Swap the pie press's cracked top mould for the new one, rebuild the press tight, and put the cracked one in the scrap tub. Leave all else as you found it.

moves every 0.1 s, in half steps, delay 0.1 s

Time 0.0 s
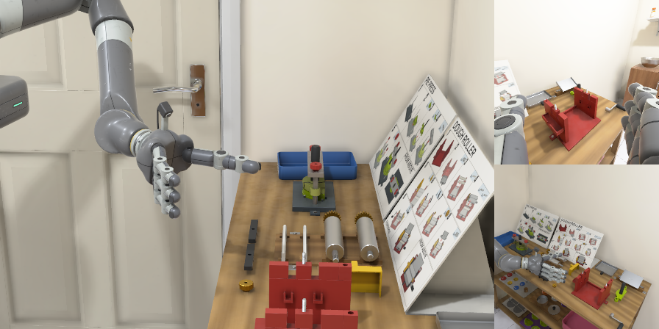C519 R485622595568511427427505432152t500408676i530590678m500590678r470590678e416551718

hold
B502500503
B507500512
B513500525
B519501537
R501500503 B525501547
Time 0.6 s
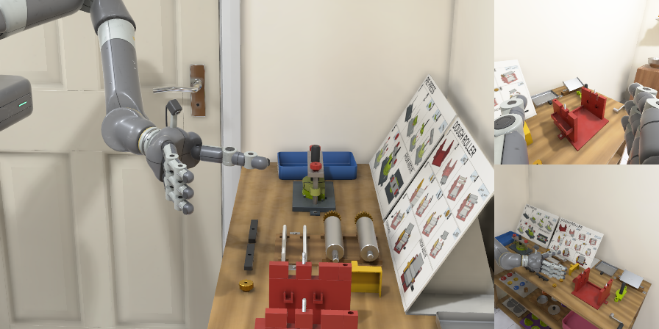C519 R494622604573511432432505427152t500408676i530590678m500590678r470590678e416551722

B530501555
B534502563
R502500501 B537502571
R501500503 B539503573
R499500502 B540503575
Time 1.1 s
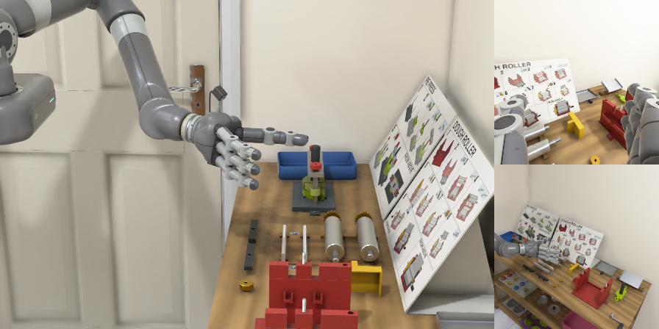C519 R519622642587511452452505413152t500408676i530590678m500590678r470590678e415551736

B540503573
B539503571
B536503567
B532502561
B529502553
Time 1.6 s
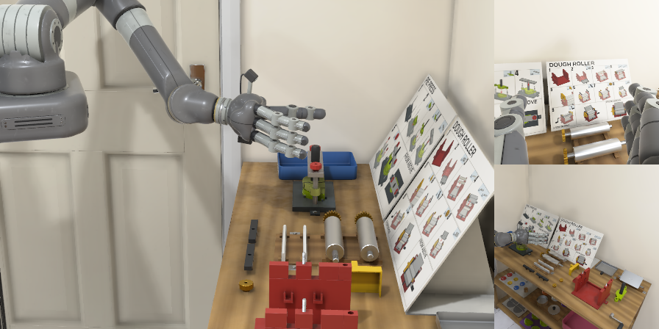C519 R535622688597511477477505403152t500408676i530590678m500590678r470590678e409551751

R501500498 B524501543
R501500498 B518501532
B511501522
R499498496 B505501511
hold
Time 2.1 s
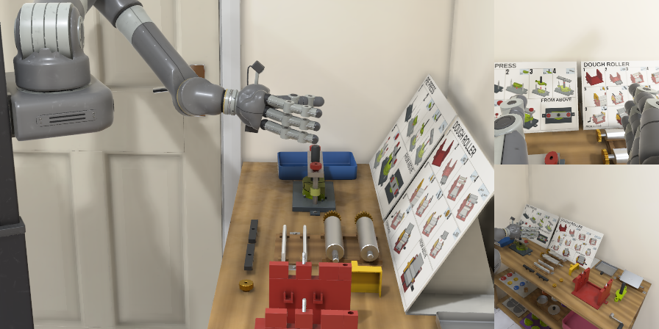C519 R539622708599511488487505401152t500408676i530590678m500590678r470590678e406551756

hold
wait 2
Ri500501499r500501499
Ri500509496r500509496
Ri500517491r500517491
Ri500527485r500527485
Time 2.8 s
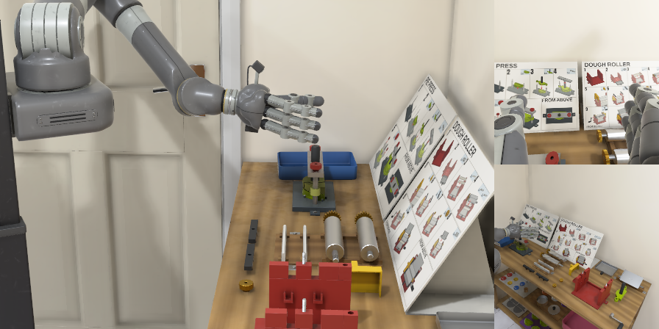C519 R539622708599511488488505401152t500408676i530595676m500590678r470595676e406551756

Ri500519488r500519488
Ri500516489r500516489
Ri500510492r500510492
R501500498
hold
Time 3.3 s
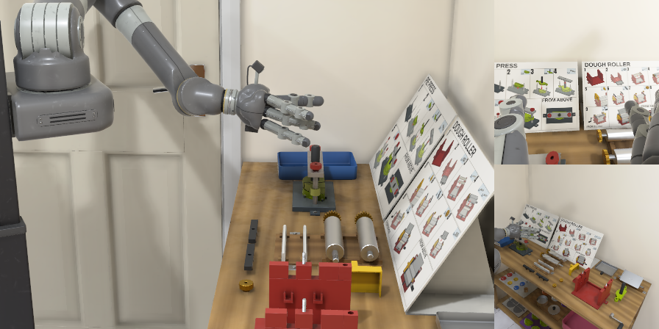C519 R539622708599511488488505401152t500407676i530623659m500590678r470623659e406551756

R500494500508502501500t500507500m500494500
R496484507529504501500t500512500m500488500
R492476512554506503500t500511500m500489500
R489474513573510503500t500510499m500490499
R488476517585512505500t500508499m500489499
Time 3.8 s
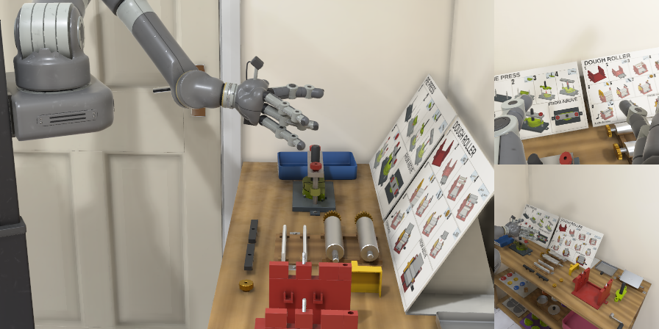C519 R537618709598516488483534407136t500419676i530624657m500578679r470624657e411533751

R487476519590516507500t500507500m500489500
R489476520592520508500t500506500m500488500
R487480519592524508500t500507500m500487500
R487482521595526507500t500507500m500488500
R487486521594528508500t500508499m500488500
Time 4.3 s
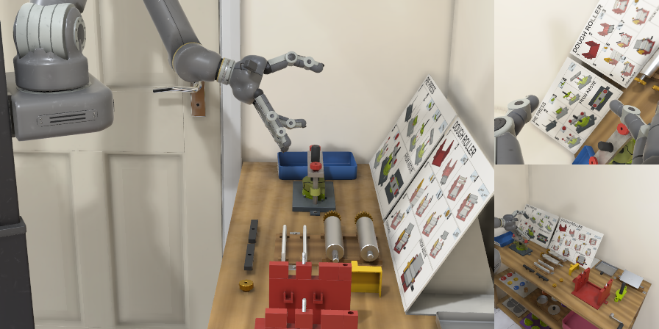C519 R533613715595531490467590471108t500429676i530624657m500560678r470624657e423502729

R489488521594532510500t500508499m500488500
R489492521592536510500t500509500m500488500e520448429
R487494521589538511500t500509500m500488500e515460437
R486498523589540511500t500510500m500488500
R487502521589544513500t500510500m500488500
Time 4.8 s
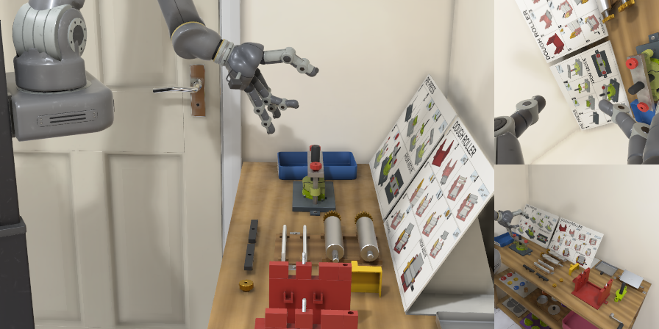C519 R529610721589546494467571562079t500440676i530624657m500543678r470624657e429488710

R487508519586546514500t500510500m500488500
R487510521584548513500t500512500m500495500
R487514521583552515500t500512500m500495500
R487516521581554517500t500512500
R489520521579558516500t500512500
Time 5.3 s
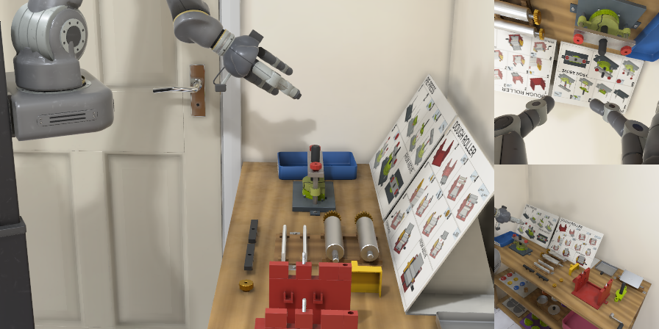C519 R525613727580560498506496600051t500456676i530624657m500530678r470624657e433484700

R487524521576560517500t500512500e515500486
R487526521576562517500t500509498i500499501m500485496r500499501e516502489
R487528521574564518500t500503500i500500499m500499500r500500499
R487530519571566520500t500508498i500499500m500490497r500499500
R489530520566564518500t500501501i500501499m500507502r500501499
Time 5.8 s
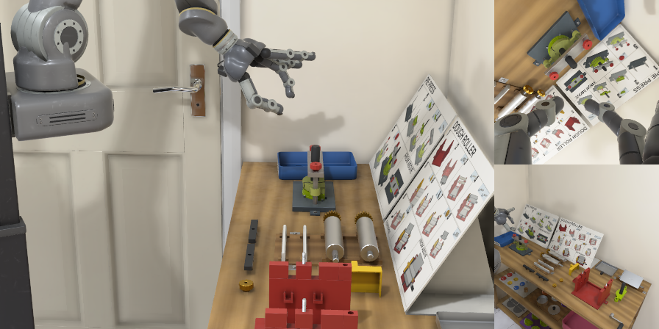C519 R521621733569573501561441553031t500468675i530623659m500523677r470623659e439485697

R490532516552554515500i500503497r500503497
R492530512538538513500i500503497r500503497
R496518505521520507500i500505496r500505496
Ri500503497
R498500499r500505496
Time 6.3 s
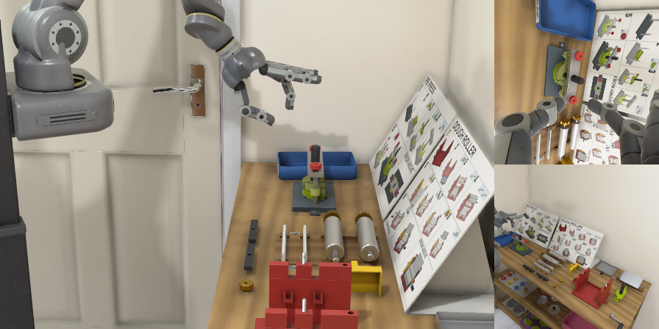C519 R519628736561579505579438502035t500469676i530621661m500528678r470621661e444487696

Ri500505496r500504497
R503500499502502501500i500505496r500502498
R508504496515520507500
R511508491527540513500
R520510485540560518500r500502498
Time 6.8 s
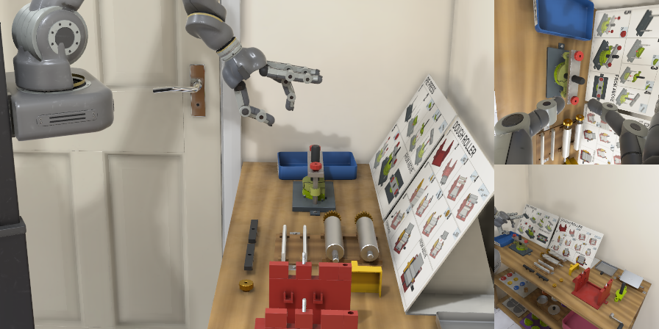C519 R520628736559581504580442489036t500469676i530624658m500528678r470623658e446488694

R527512484549576523500
R527512482551584525500
R527512482547586524500
R527514484543588523500
R527514484539590523500
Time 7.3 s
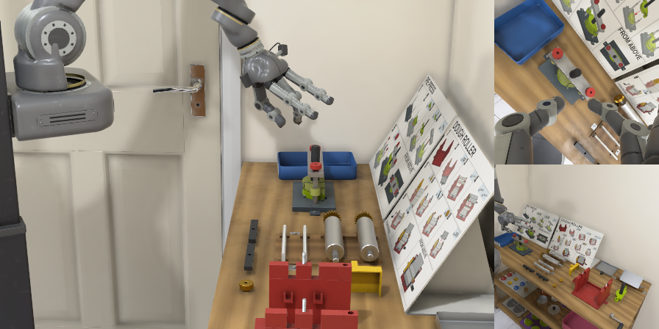C519 R527632731543590503550479416036t500469676i530625657m500528678r470623659e456491687

R527516482536592525500
R527516482532594523500e545526467
R525514481528596522500e542528474
R525514483524596523500e536526487
R527514484520596523500e524526516
